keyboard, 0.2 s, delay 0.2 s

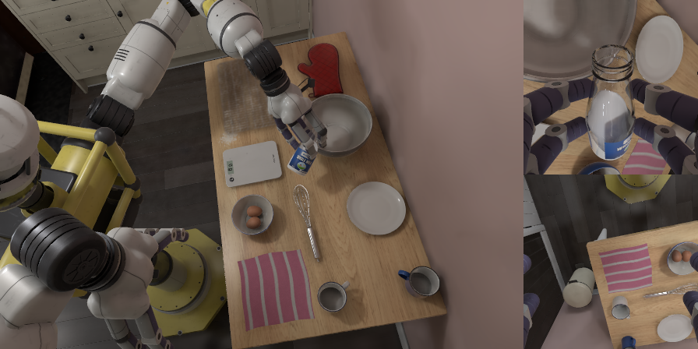R -326 759 123, 0 100 0, 4 0 100, 202, tips 29 -117 235, 29 116 235, -29 116 235, -29 -116 235. L 13 1051 628, 35 88 -32, 51 -47 -72, 41, tips 30 34 233, 29 -33 232, -29 -43 234, -29 43 234. Camera 2014, -13 89 44, 99 14 0

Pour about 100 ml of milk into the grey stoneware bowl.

L> f3 s1 k5 j4 x15
